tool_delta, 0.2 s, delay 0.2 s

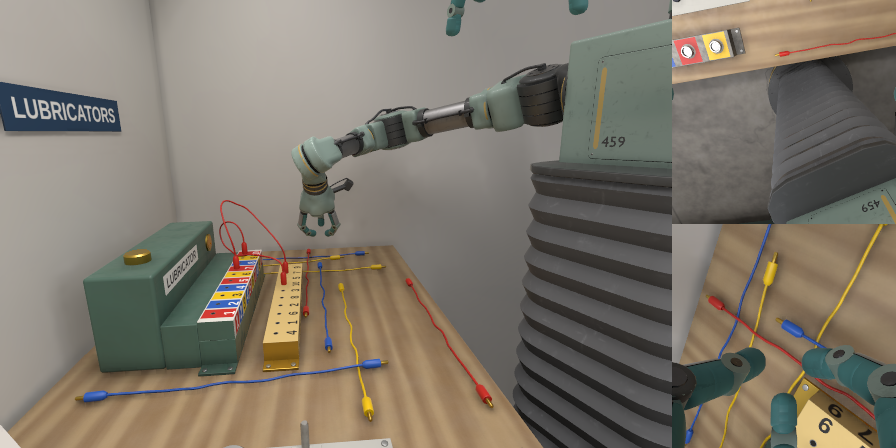R -49 250 999, 2 82 57, -4 57 -82, 28, tips 0 -22 147, 19 11 147, -19 11 146. L 195 -134 489, 0 100 0, -41 0 91, 142, tips 0 82 147, 71 -41 147, -71 -41 147. Base. Camera 384, -1 23 97, 100 3 0

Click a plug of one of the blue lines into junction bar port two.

R500529561528484483501t500501500i500500499m500501501 L500500500500500500500 B500500500
